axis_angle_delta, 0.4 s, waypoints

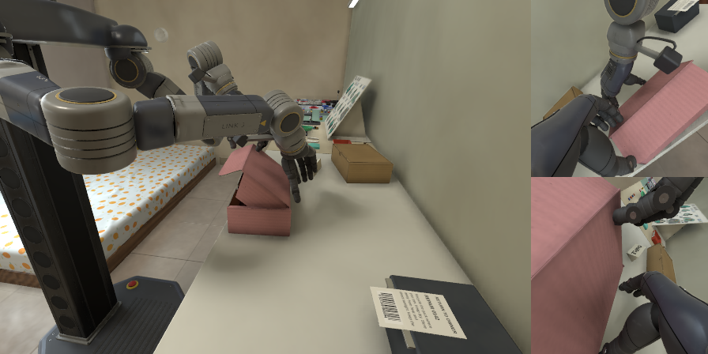R 619 28 859, 26 0 -97, 1 100 0, 96, tips 15 -12 123, 21 102 125, 4 107 125, -13 106 122, -28 104 102. L 474 68 950, -1 -3 -100, -100 9 1, 54, tips 15 -12 125, 21 -81 125, 4 -81 125, -12 -82 122, -27 -84 109. Base. Camera 636 -590 1149, -15 91 -39, 99 17 1

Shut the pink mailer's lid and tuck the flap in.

right position: -0.6 0.1 0.0; rotation: 0.01 0.04 1.00 1.8; thumb: 0.0 0.1 0.0; index: 0.0 0.4 -0.2; middle: 0.0 0.0 0.0; ring: 0.0 0.0 0.0; little: 0.0 0.0 0.0
left position: 0.7 -0.2 -0.8; rotation: -0.05 -0.95 0.31 9.6; gripper: 5.4; thumb: 0.1 0.0 0.0; index: 0.0 0.1 0.0; middle: 0.0 0.0 0.0; ring: 0.0 0.0 0.0; little: 0.0 0.0 0.0
base: 0.0 0.0 0.0
